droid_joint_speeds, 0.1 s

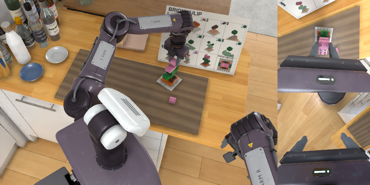R joints -23 146 46 119 -66 46 163, 407 -175 323, 0 0 -100, 0 100 0, 110. L joints 111 39 -126 66 -75 24 -50, 590 359 159, 0 0 -100, 27 -96 0, 31. Torso joints 830. Base. Camera -20 -232 1176, 30 45 -84, 83 -56 0

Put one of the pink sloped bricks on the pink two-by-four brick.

[-0.01, 0.01, 0.00, -0.02, 0.00, 0.00, -0.01, 0.00, -0.06, 0.02, 0.01, 0.03, 0.06, -0.04, 0.03, 0.82, -0.001, 0.000, 0.000, 0.00]
